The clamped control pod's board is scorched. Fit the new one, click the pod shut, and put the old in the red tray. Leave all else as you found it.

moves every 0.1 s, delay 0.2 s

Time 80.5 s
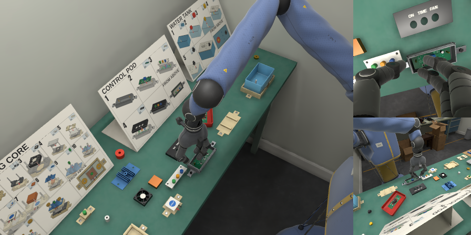C548 R513753424502600500588498547027t500476676i515528678m485523678e582634503

R488499485500537501500t500501500i500498500m500499500e489506489
R488499485500536501500t500502499i500493499m500498499
R488500486500536501500t500497501i500494501m500502501e489505488
R487500485500536501500i500497500e492498484
R488500485500535501500e490503486
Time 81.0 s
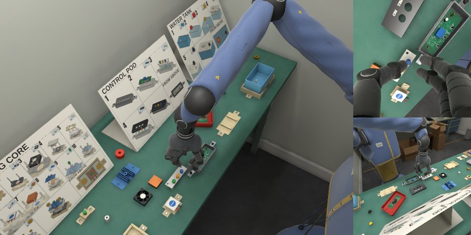C548 R507753417501600500599499487021t500479676i515524678m485520677e577635497

R490504488500526501500m500501500e489510491
R492508491500514501500
R496506495500506500500
hold
hold
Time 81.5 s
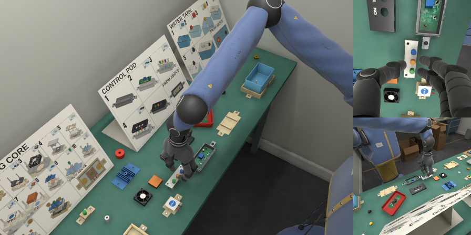C548 R501756412501600500583500444023t500476677i515523678m485522678e572637490

hold
R500503499
R499507499
R499508499
R500507499
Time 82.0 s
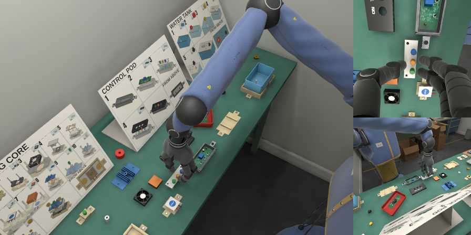C548 R501757412500600500583500444023t500476677i515523678m485522678e572637490

R501506499
R501504499
hold
hold
hold
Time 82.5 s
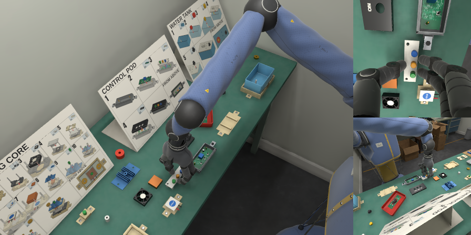C548 R501760412500600500583500444023t500476677i515523678m485522678e570640490

Rt500505500i500495500m500495500
hold
Rt500506500m500495500
Rt500506500i500495500m500495500
Rt500505500i500495500m500495500
Rt500506500i500495500m500495500
Rt500502499i500499499m500498499
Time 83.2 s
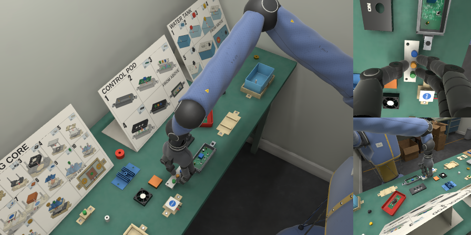C548 R501760412500600500583500444010t500484677i515517678m485516678e570640490

Rt500506497i500497498m500496498
Rt500510495i500494497m500494497
Rt500511495i500493498m500493497
R501497499
R501494499
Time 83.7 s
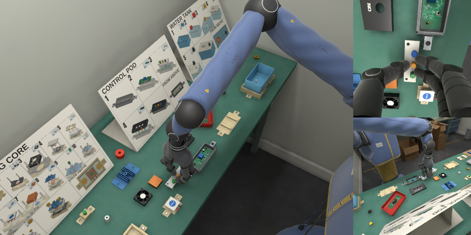C548 R501760412500600500583500444009t500484677i515515678m485515678e570640490

R501487499
R500479498
R504476502
R511480508
R520487516e516491519
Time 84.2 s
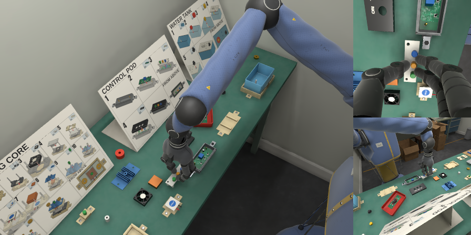C548 R501756412500600500583500444009t500484677i515515678m485515678e572638490

R528494523500500500500e521493527
R534497527
R536499529
R533500527
R529501523
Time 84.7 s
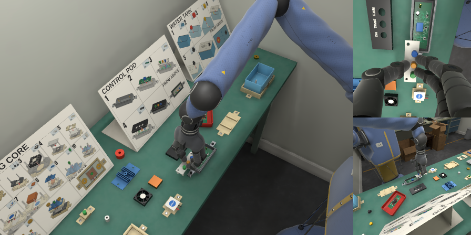C548 R513750421500600500583500444009t500484677i515515678m485515678e582633502

R522504517
R515507511e509503512
R508507505
hold
hold
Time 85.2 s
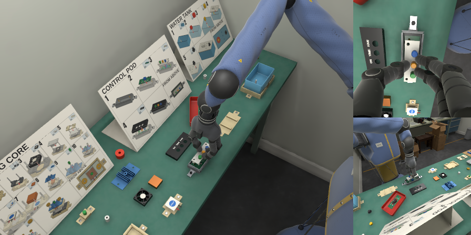C548 R526752433500600500583500444009t500484677i515515678m485515678e592634515

hold
R501499499502500501500
R500500499503500502500
R500501499
R501502499
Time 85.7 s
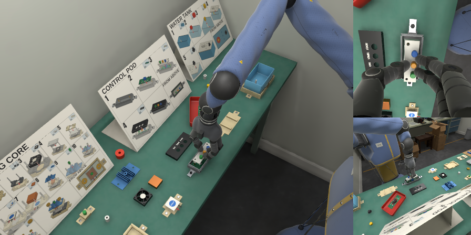C548 R527753434499600501583502444009t500484677i515515678m485515678e592634515

R501502499
R500502499
R500503499
R501504498
R501504499
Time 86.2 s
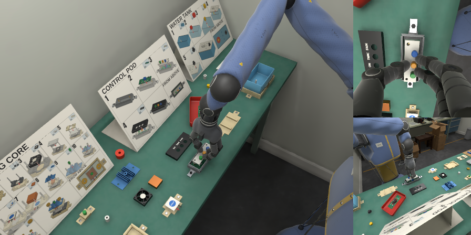C548 R527755434498600502583503444009t500484677i515515678m485515678e591634514

R501504499
R501504499
R501504499
hold
hold
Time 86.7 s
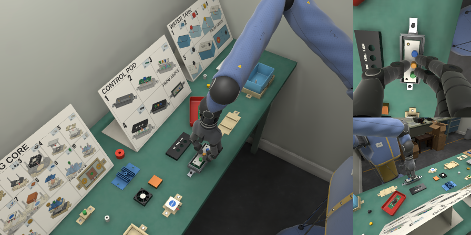C548 R527757434498600502583503444009t500484677i515515678m485515678e590636515

R500499499
R500498499t500502498i500501499m500500499
Rt500485500i500516500m500516500
R501497498t500477500i500521500m500521500
R501494498t500471500i500526500m500527500
R500491499t500481500i500518500m500518500
R500487499
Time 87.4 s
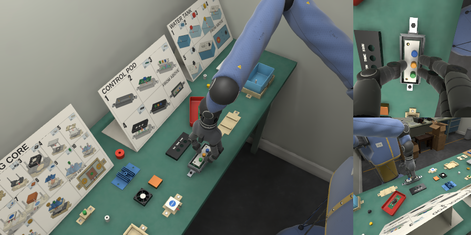C548 R527757434498600502583503444040t500468677i515531678m485530678e590635514

R499484500
R492487505
R483491511e501498500
R475496517499500499500e499501500
R469498520
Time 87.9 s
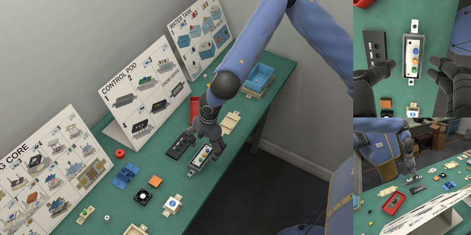C548 R525751435498600502583503444068t500454677i515544678m485544678e592633514

R466500523
R467502522500500500500
R475511517
R484518510500501500500
R493518504
